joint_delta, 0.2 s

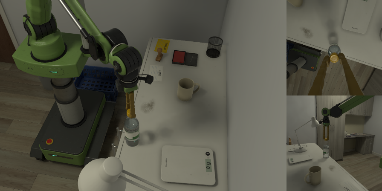R joints -52 27 119 -1 89 112, 493 576 222, 0 0 -100, 86 51 0, 30. Torso joints 255. Camera 1168 759 1078, -66 -13 -74, -19 98 0

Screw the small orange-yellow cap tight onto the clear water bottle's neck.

R500503505500500505470
